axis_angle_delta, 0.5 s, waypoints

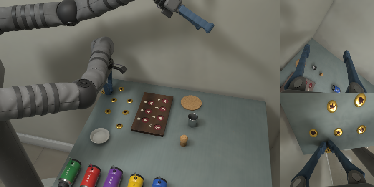R 504 140 813, 0 0 -100, -51 -86 0, 8. L 840 -87 1219, 72 -43 -54, -20 -88 43, 124. Camera 397 -875 1724, 18 71 -68, 96 -28 -3

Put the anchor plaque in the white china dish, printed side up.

right position: -0.5 0.3 0.1; rotation: -0.88 0.47 0.00 0.5; gripper: 4.0
left position: 0.0 0.0 0.0
